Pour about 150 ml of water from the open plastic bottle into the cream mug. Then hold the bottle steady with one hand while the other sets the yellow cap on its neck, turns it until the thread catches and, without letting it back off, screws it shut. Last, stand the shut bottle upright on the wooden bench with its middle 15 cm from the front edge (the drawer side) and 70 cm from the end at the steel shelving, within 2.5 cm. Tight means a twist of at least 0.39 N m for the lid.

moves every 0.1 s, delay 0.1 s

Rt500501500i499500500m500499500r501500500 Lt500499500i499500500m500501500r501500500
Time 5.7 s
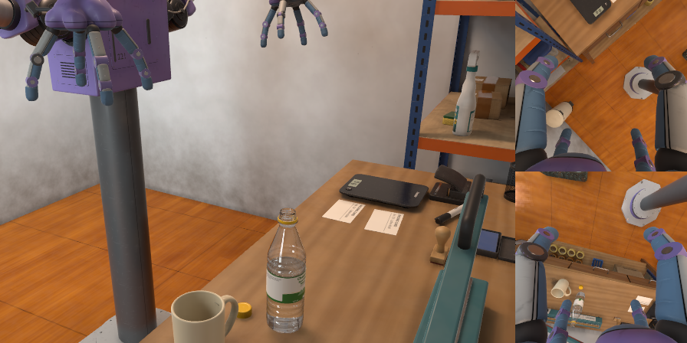C520 R416543482500600500586500551195t500390679i609500679m500609679r391500679 L527534666511596476458482411195t500610679i610500679m500390679r390500679

R503502498501501499500t500512500i488500500m500488500r512500500 L500502499499500500500t500488500i488500500m500512500r512500500
R508504495502501497500 L500504497497499501500i488500500m500512500r512500500
R516509490504503493500t500511500i489500500m500489500r511500500 L501508493494498503500t500489500i489500500m500511500r511500500
R525514485505505490500t500506499i490500499m500490499r510500499 L501512490492497505500t500494500i489500500m500511500r511500500
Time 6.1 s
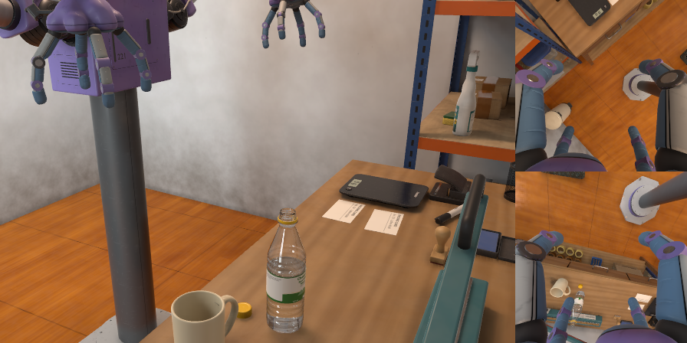C520 R418544481503600502586497550177t500401679i598500679m500598679r402500679 L527535665510596473459479411178t500599679i599500679m500401679r401500679

R530517482507506488500t500505500i489500500m500489500r511500500 L501515486490496506500t500495500i489500500m500511500r511500500
R531516482507507487500t500505500i489500500m500489500r511500500 L501517486490496506500t500495500i489500500m500511500r511500500
R531516481507507486500t500506500i488500500m500488500r512500500 L501516484490496506500t500494500i489500500m500511500r511500500
R530518480506507486500t500508500i489500500m500489500r511500500 L501515481490495507500t500493500i489500500m500511500r511500500
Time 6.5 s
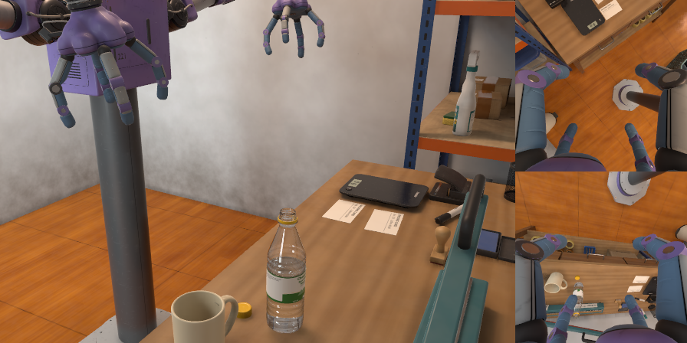C520 R431551474521597511588477541158t500408679i586500679m500586679r414500679 L528541659504591460466463413159t500592679i587500679m500413679r413500679

R530518482506507486500t500508500i496500500m500496500r504500500 L502517479489495507500t500492500i496500500m500509500r509500500
R531517482506508485500t500509500i495500500m500495500r505500500 L503521473487494509500t500491500i496500500m500504500r504500500
R529517482506508486500t500509500 L504522469487494510500t500491500i496500500m500503500r503500500
R525515486506507488500t500499500i496500500m500496500r504500500 L505519471489494509500t500502500i497500500m500503500r503500500
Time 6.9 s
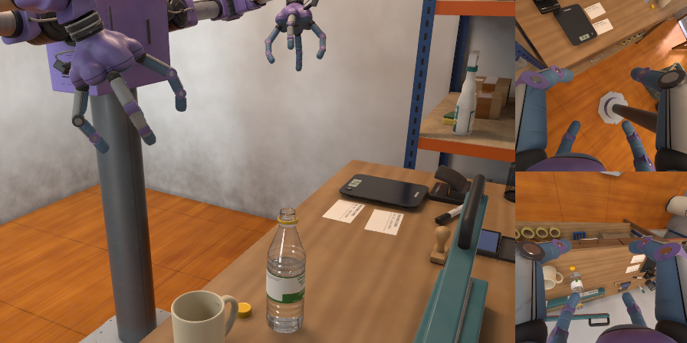C520 R444559467541590517585456528140t500418679i578500679m500578679r422500679 L528549648498583444478445419140t500582679i579500679m500423679r423500679

R522513488505506489500t500507500i483500499m500483499r517500499 L506516472491495509500t500494500i485500499m500516499r516500499
R520513488504506489500t500503500i499500500m500499500r501500500 L506518467490495510500t500497500i499500500m500501500r501500500
R519513487504506489500t500506500i495500500m500495500r505500500 L505522461489494512500t500498500i499500500m500499500r499500500
R519513487504507489500t500501500i508500500m500508500r492500500 L505522461489494512500t500498499i506500500m500492500r492500500
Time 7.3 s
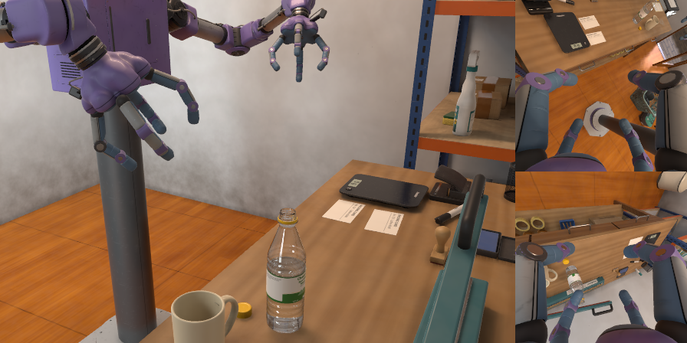C520 R454565461557579520578440516126t500424679i571500679m500571679r429500679 L531557635492572431493431428129t500577679i573500679m500428679r428500679

R520514487504507487500 L506520461490494511500t500499500m500496500r496500500
R520515488504508486500t500499500 L506519462491494511500
R519515487504509486500 L507520460491494511500
R519516487505509485500 L508522457491494512500
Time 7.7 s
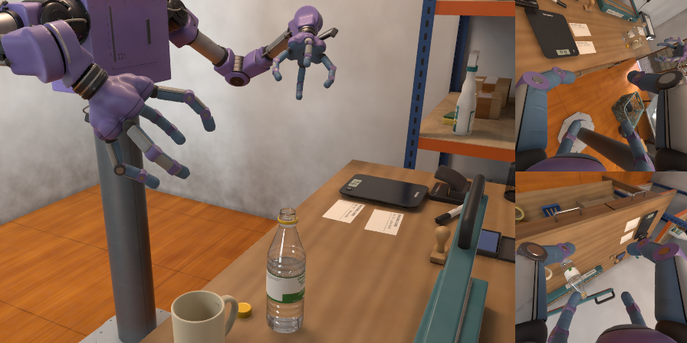C520 R462570456573566518567426503131t500424679i575500679m500575679r425500679 L533565618487559420512421439132t500576679i575500679m500425679r425500679

R519517488505510484500 L508522454491494513500
R518518488504511484500 L508522452491494513500
R516517489504511484500 L508522451492494513500
R515516490504512484500 L509522450493494513500
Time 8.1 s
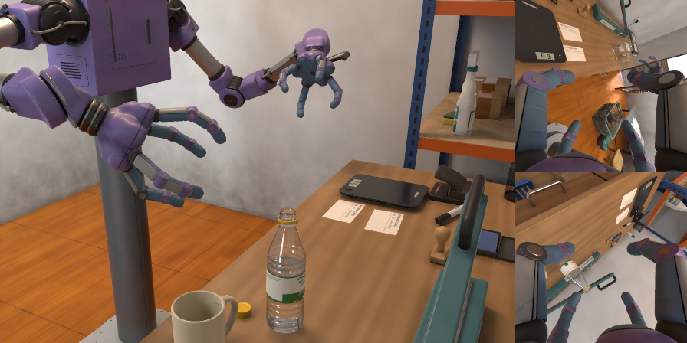C520 R470577451588547511548413489131t500424679i575500679m500575679r425500679 L537574598483545412532418452132t500576679i575500679m500425679r425500679

R514516492504512484500 L509522450494494513500
R512514494504513484500 L508521451494495513500
R510514494504513485500 L507521451495495512500
R509513495504513486500 L508521450496495512500
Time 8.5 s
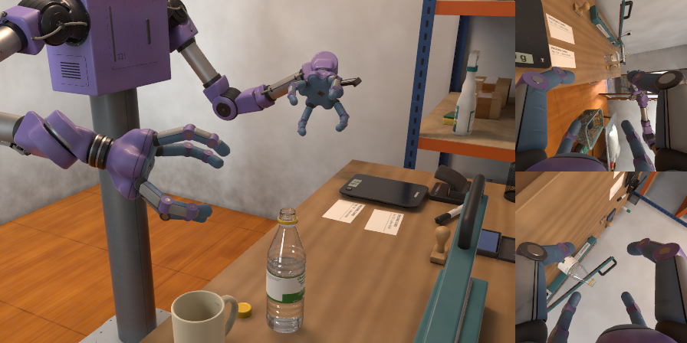C520 R475582448596529498528407477131t500424679i575500679m500575679r425500679 L540581579482535408549422461132t500576679i575500679m500425679r425500679

R509512496504514486500 L507520452497495511500
R508511497504515487500 L505518456497495510500
R507510497504515488500 L504514465498496508500
R507509498504515488500 L503509477499497505500
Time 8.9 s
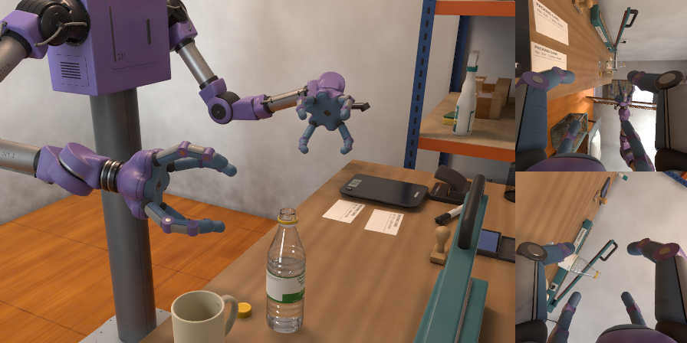C520 R479587445597509477501405468131t500424679i575500679m500575679r425500679 L542590557482526405564430468132t500576679i575500679m500425679r425500679

R508509498505515489500 L502505488500498502500
R508508499505516490500 L501503496500499501500
R508507499505516491500
R509506500506517492500
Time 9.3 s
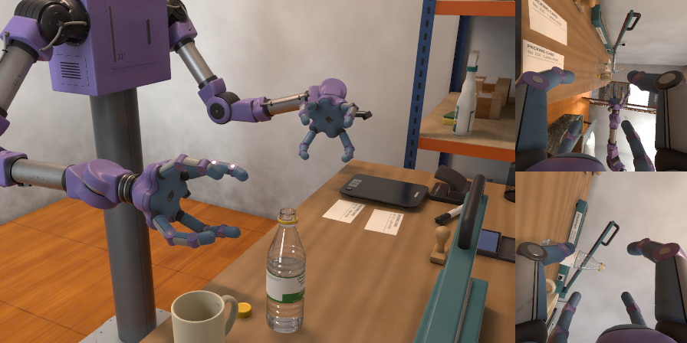C520 R482590444590497456479410463131t500424679i575500679m500575679r425500679 L543591554482526405566432469132t500576679i575500679m500425679r425500679

R509506500507517492500
R511505500508517493500
R511504500508517494500
R512503500508517496500
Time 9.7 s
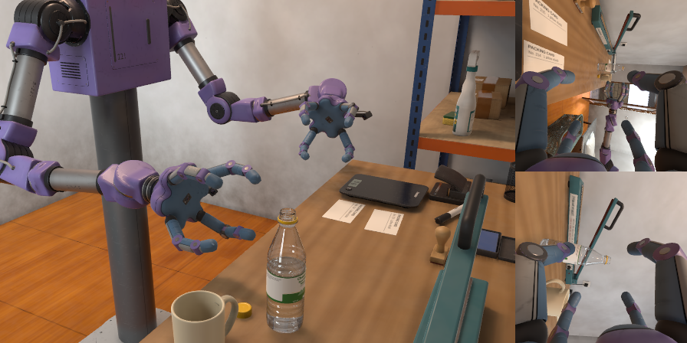C520 R486592443576494435461417461131t500424679i575500679m500575679r425500679 L543591554482526405566432469132t500576679i575500679m500425679r425500679

R513503501509517497500
R514502501510517497500
R514501502511517498500
R515499503512516499500
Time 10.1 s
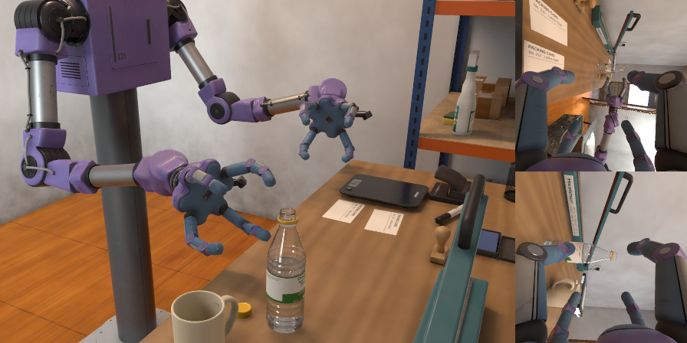C520 R491593442558502418448424461131t500424679i575500679m500575679r425500679 L543591554482526405566432469132t500576679i575500679m500425679r425500679

R515498505512515500500
R514498506511514501500
R512498506509511502500
R508498505506508502500
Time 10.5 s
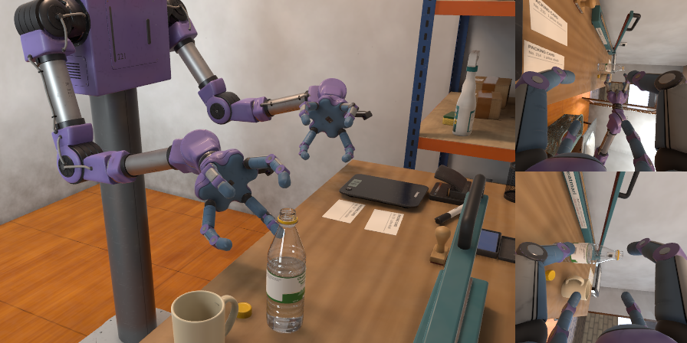C520 R496592445541516410441430460131t500424679i575500679m500575679r425500679 L543591554482526405566432469132t500576679i575500679m500425679r425500679

R504499503504505501500
R502499502
hold
hold
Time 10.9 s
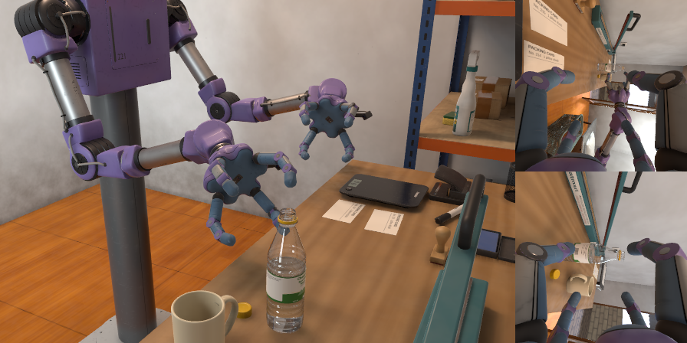C520 R497592445537520409440430461131t500424679i575500679m500575679r425500679 L543591554482526405566432469132t500576679i575500679m500425679r425500679

R501506495499500499500t500502500i497500500m500497500r503500500
R503513490497500499500t500505500i495500500m500495500r505500500
R506522483494500498500i495500500m500495500r505500500 L500500499
R509528477492500497500t500505500i495500500m500495500r505500500
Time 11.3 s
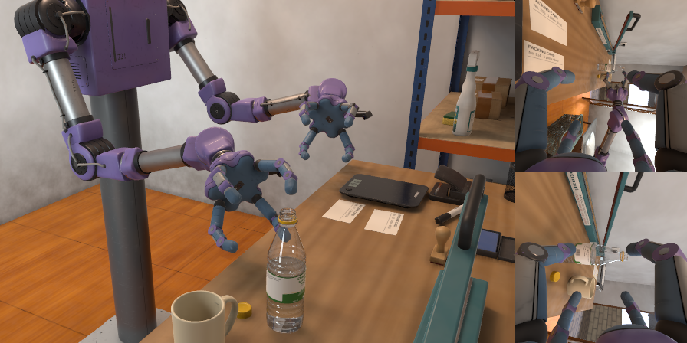C520 R499597441537515408438430464124t500428679i572500679m500572679r428500679 L543591554482526405566432469132t500576679i575500679m500425679r425500679

R510532473491499497500t500505500i495500500m500495500r505500500
R511530472492499497500t500500499i499500500m500499500r501500500
R511524471494500498500t500507499i490500499m500490499r510500499
R511517470496500498500t500501500i499500500m500499500r501500500
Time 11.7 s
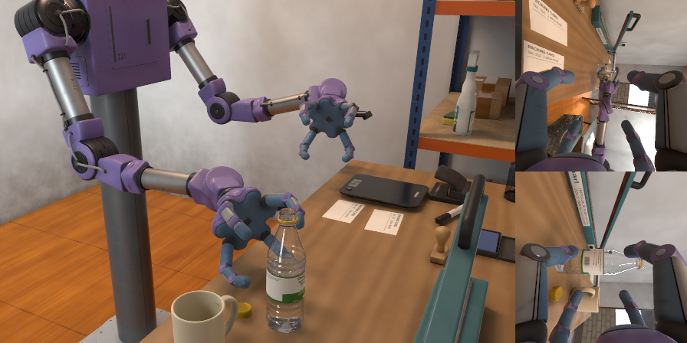C520 R503609430537503407435429472116t500431678i568500679m500568679r432500679 L543591554483526405566432469132t500576679i575500679m500425679r425500679

R510510474t500509500i488500499m500488499r512500499
R508506479t500499501i502500501m500502501r498500501
R506502485t500499500
R503502491
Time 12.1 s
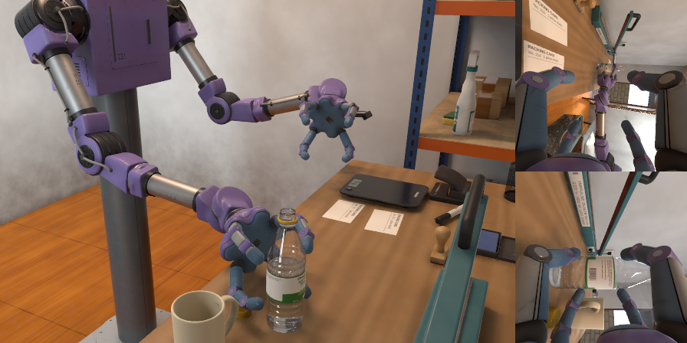C520 R507612421537501407435429473109t500435679i564500679m500564679r436500679 L543591554482526405566432469132t500576679i575500679m500425679r425500679

R501501496
hold
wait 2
R501500500t500505500i495500500m500495500r505500500
hold
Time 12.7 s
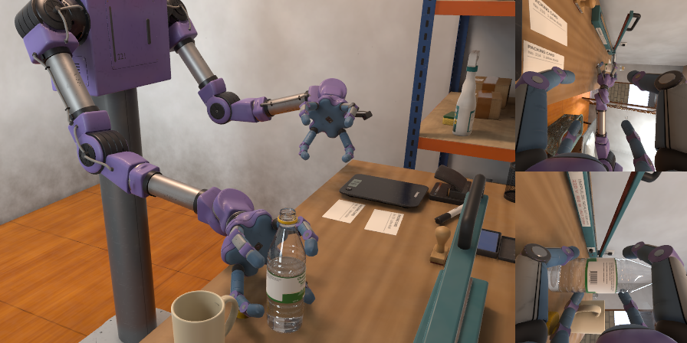C520 R507612420537501407435429473112t500434679i566500679m500566679r434500679 L543591554482526405566432469132t500576679i575500679m500425679r425500679

Ri495500500m500495500r505500500
Rt500505500i494500499m500494499r506500499
Rt500505500i494500499m500494499r506500499
Rt500505500m500495500r505500500
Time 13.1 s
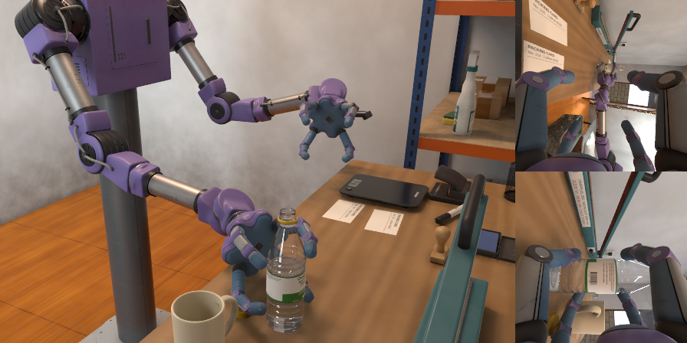C520 R507612420538501407435429473100t500440679i560500679m500559679r441500679 L543591554482526405566432469132t500576679i575500679m500425679r425500679

Rt500499500i501500500m500495500r505500500
Rt500499500m500496500r504500500
Rm500501500r505500500
Rt500505499i494501499m500496499r503500499
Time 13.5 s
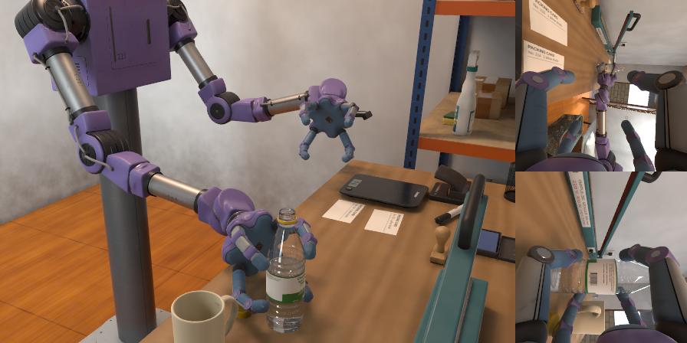C520 R507612420538501407435429473094t500441679i559499679m500555679r445500679 L543591554482526405566432469132t500576679i575500679m500425679r425500679

Rt500510498i486501497m500489497r509500497
Rt500514497i479501496m500482496r515500496
Rt500513497i482501496m501483496r516499496
Rr515497496
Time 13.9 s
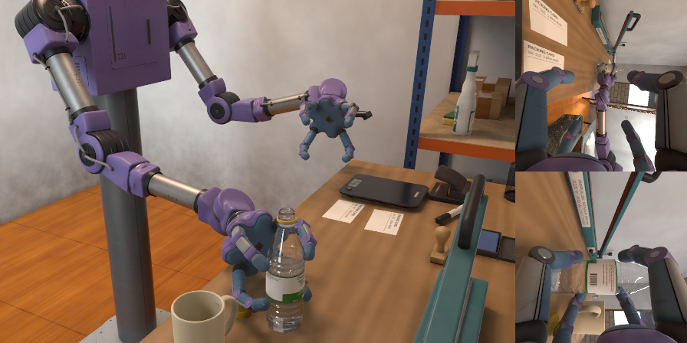C520 R507612420538501407435429473086t500446678i553498678m498551678r449502678 L543591554482526405566432469132t500576679i575500679m500425679r425500679

Rm504486496
Rt500509498i487503497
Rr513496496
R500500500i488504497
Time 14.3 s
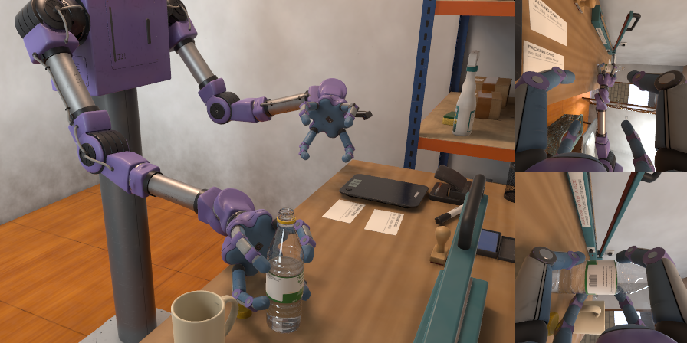C520 R507612419537501407435429473083t500447678i552498678m498550678r450502678 L543591554482526405566432469132t500576679i575500679m500425679r425500679

hold
hold
Ri488504497m504487496r513495497
hold
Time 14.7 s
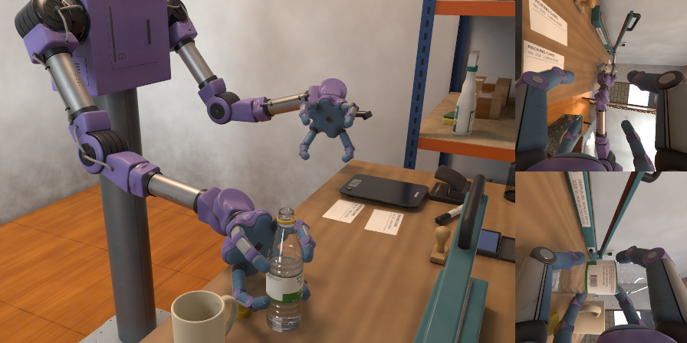C520 R507612420538501407435429473082t500447678i552498678m498549678r450502677 L543591554482526405566432469132t500576679i575500679m500425679r425500679

hold
Ri488505496m505487496r512495496
R499496500
R499489500501500500500
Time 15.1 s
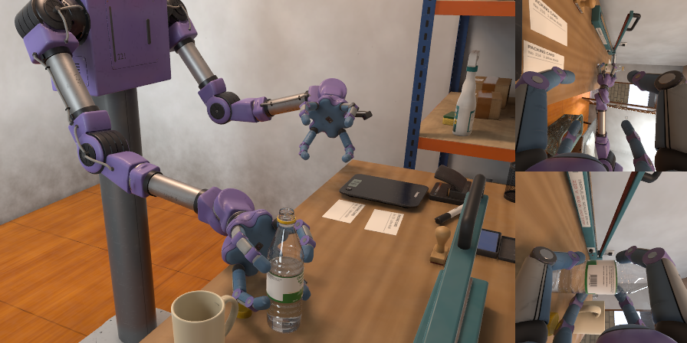C520 R507612419538501407435429473082t500447678i552498678m499549678r451501678 L543591554482526405566432469132t500576679i575500679m500425679r425500679

R497482499502500499500
R494478500505499498500i489506497m506488496r513495496
R491482501508497498500
R489487503510496498500
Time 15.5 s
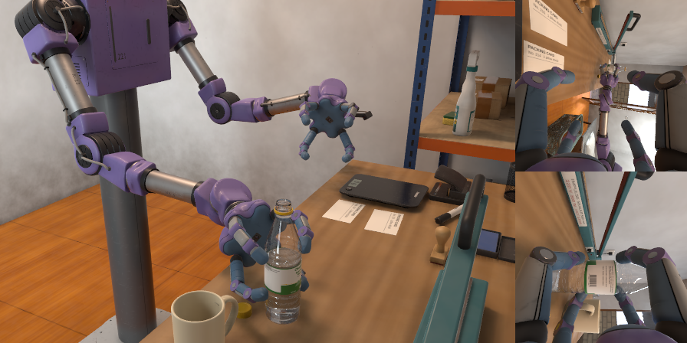C520 R506606419538505408434431469082t500447678i551498677m498549677r450500678 L543591554482526405566432469132t500576679i575500679m500425679r425500679

R488495504511495498500
R487498504511495498500
R487498503511494498500
R487498503511493498500i489507497m507489496r513494496
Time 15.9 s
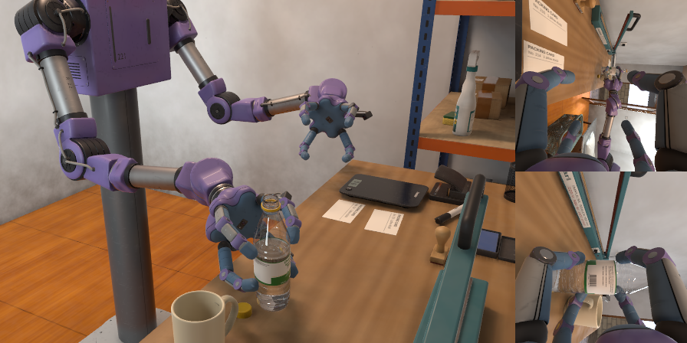C520 R501604421544518412435439455082t500447678i551498677m498549677r450500678 L543591554482526405566432469132t500576679i575500679m500425679r425500679

R487499503511492499500
R486499502511492499500
R486499502511492500500
R486499501512491500500
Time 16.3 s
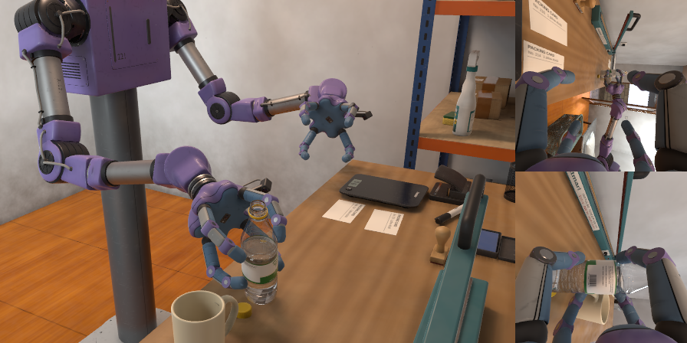C520 R495604423555532423441449437082t500447678i551499677m498549677r450500678 L543591554482526405566432469132t500576679i575500679m500425679r425500679

R485499501512490500500m508489497
R484499500513490501500
R484499501513491501500
R484498501513491501500
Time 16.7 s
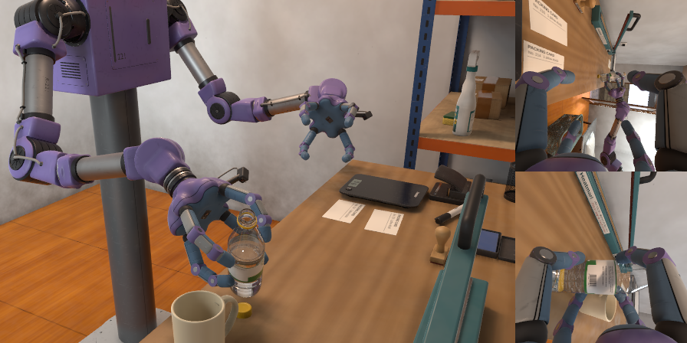C520 R490604424563544436450459423082t500447678i551499677m499549677r450500678 L543591554482526405566432469132t500576679i575500679m500425679r425500679

R482499500514490502500
R481499499514490502500
R480499499514491502500
R479500500515491502500
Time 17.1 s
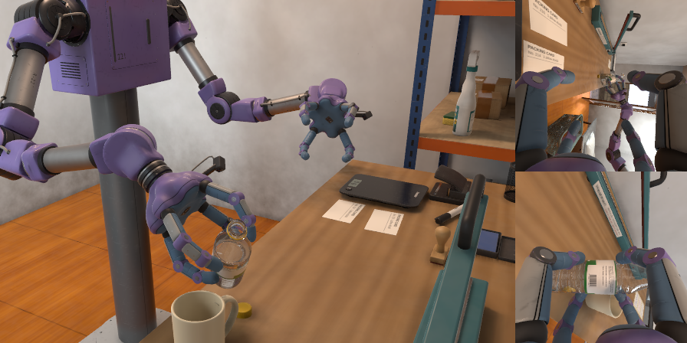C520 R482604425570557457464476410082t500447678i551499677m499549677r450500678 L543591554482526405566432469132t500576679i575500679m500425679r425500679

R477501500516491502500i489508497m509488496r513493496
R476501499516491501500
R475501499515491501500
R473502499515492501500
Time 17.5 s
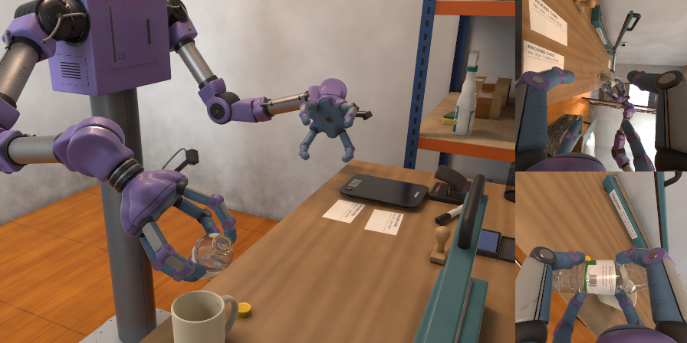C520 R475605427573565477476493403082t500447678i551499677m499549677r450500678 L543591554482526405566432469132t500576679i575500679m500425679r425500679

R473503498515492500500
R473505496515493499500
R477505495512495499500
R483504496508497499500i488508497m510488496
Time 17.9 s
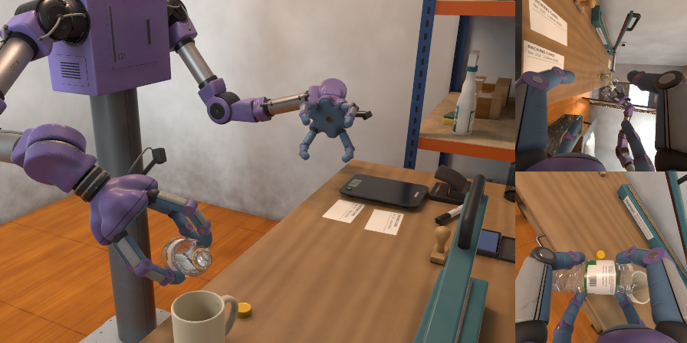C520 R464606427574567499488513402082t500447678i551499677m499549677r450500678 L543591554482526405566432469132t500576679i575500679m500425679r425500679

R490502497504499499500
R495501498502500500500
hold
R500499500
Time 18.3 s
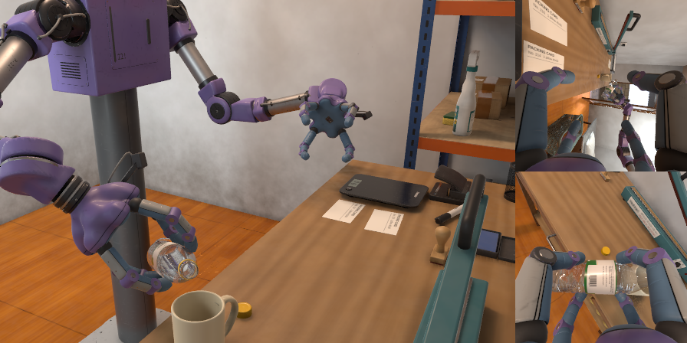C520 R459608426575566506491520402082t500447678i551499677m499549677r450500678 L543591554482526405566432469132t500576679i575500679m500425679r425500679

hold
R500499501501500500500
R501500503504500502500
R502500504508500504500
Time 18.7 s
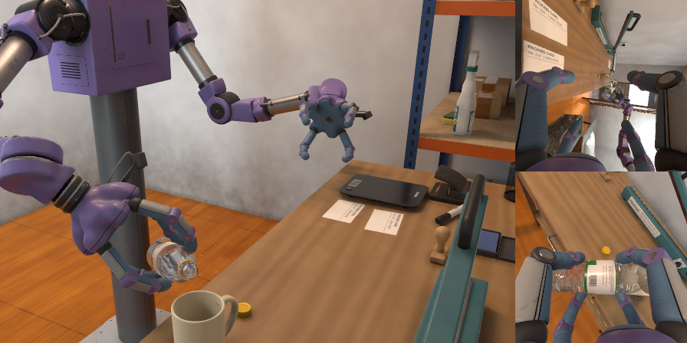C520 R459608427574566507491521403082t500447678i551499677m499549677r450500678 L543591554482526405566432469132t500576679i575500679m500425679r425500679

R502498503511500505500
R501495502512500505500
R500493501512500505500t500512497i484501496m501484496r517500495
R500491500513500506500
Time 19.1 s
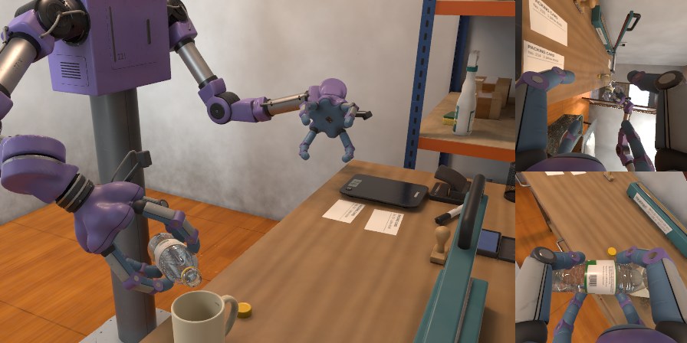C520 R460607428570569516489533406082t500447678i551499677m499549677r451500678 L543591554482526405566432469132t500576679i575500679m500425679r425500679

R500490499512500505500
R501491499509500504500
R500494499505500503500t500511497i484503496m503483495r517497495
hold
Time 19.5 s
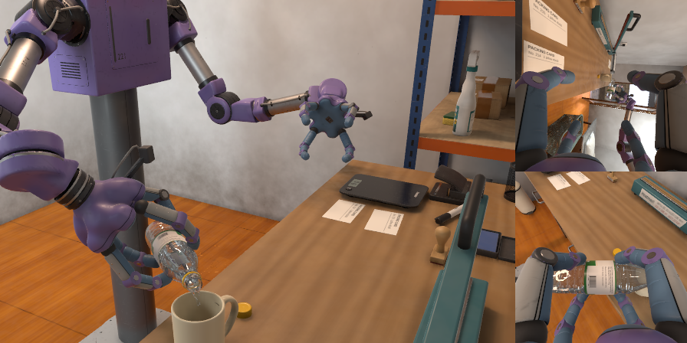C520 R459604428565571528486548413079t500450678i549497677m497548678r451503678 L543591554482526405566432469132t500576679i575500679m500425679r425500679

hold
hold
hold
hold
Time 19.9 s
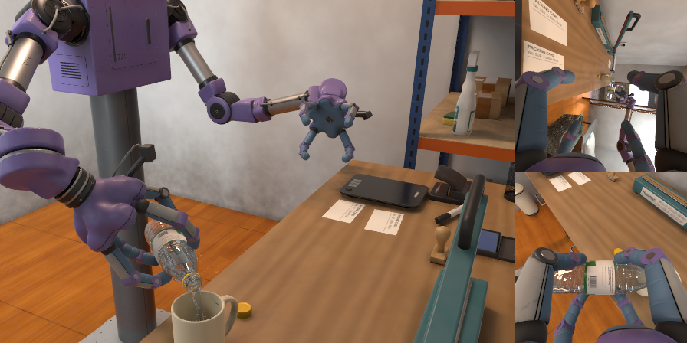C520 R459603428564571529485548414078t500450678i549497678m497548678r451504678 L543591554482526405566432469132t500576679i575500679m500425679r425500679

hold
hold
hold
hold
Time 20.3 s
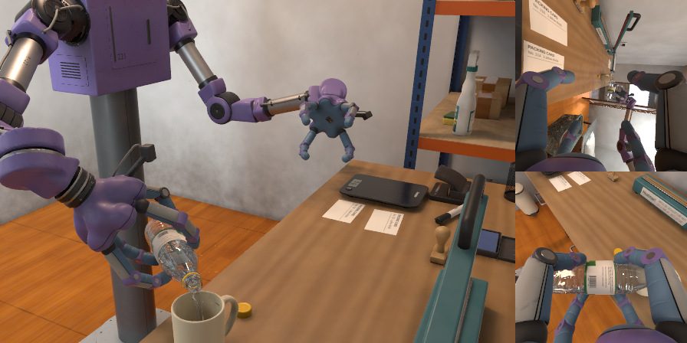C520 R459603428564571529485548414078t500450678i549497678m497548678r451504678 L543591554482526405566432469132t500576679i575500679m500425679r425500679

hold
hold
hold
hold
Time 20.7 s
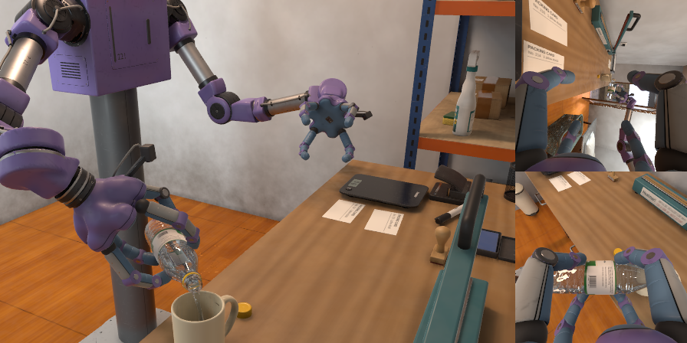C520 R459603428564571529485548414078t500450678i549497678m497548678r451504678 L543591554482526405566432469132t500576679i575500679m500425679r425500679

hold
hold
hold
hold
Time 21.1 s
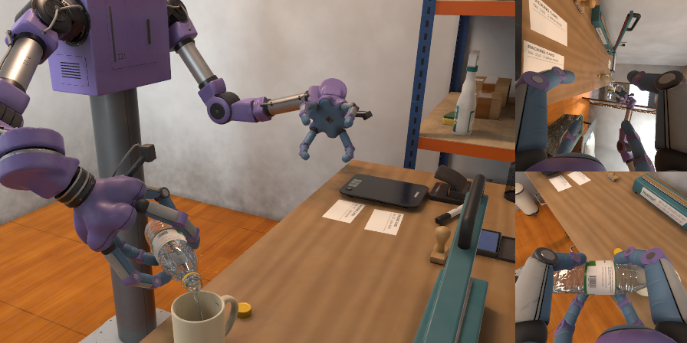C520 R459603428564571529485548414078t500450678i549497678m497548678r451504678 L543591554482526405566432469132t500576679i575500679m500425679r425500679

hold
hold
hold
hold
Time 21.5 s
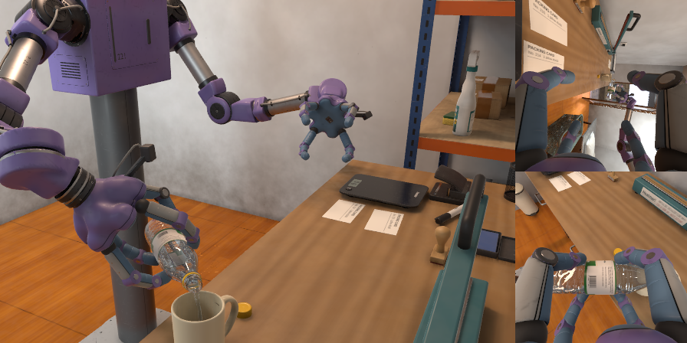C520 R459603428564571529485548414078t500450678i549497678m497548678r451504678 L543591554482526405566432469132t500576679i575500679m500425679r425500679

hold
hold
hold
hold
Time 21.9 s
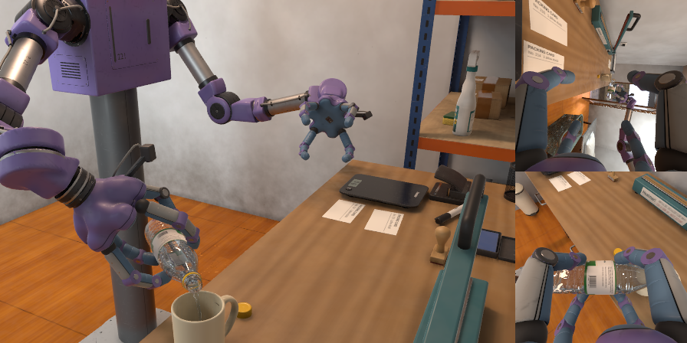C520 R459603428564571529485548414078t500450678i549497678m497548678r451504678 L543591554482526405566432469132t500576679i575500679m500425679r425500679

hold
hold
hold
hold
